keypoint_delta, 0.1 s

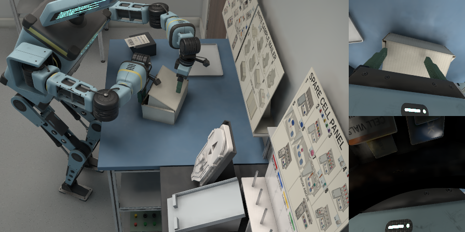R -110 1300 1389, 0 100 1, -30 1 -95, 36. L 71 1197 1379, -12 99 4, -29 0 -96, 100. Base. Camera 1318, 2 72 70, 100 -3 0

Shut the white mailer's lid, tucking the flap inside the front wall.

R500500500500500500500500500 L481503498484497506484496506 B500500500
